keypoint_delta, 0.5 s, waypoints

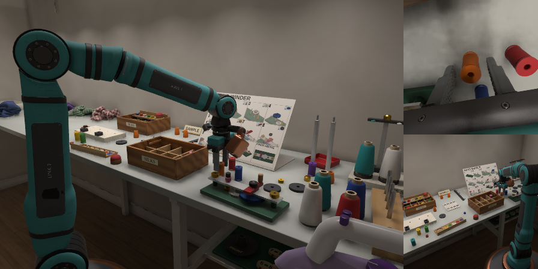R 69 380 946, 0 100 0, 61 0 79, 48. Base. Camera 1220, 0 26 96, 100 1 0

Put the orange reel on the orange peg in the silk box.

R499494500529501538470501462 B500500500
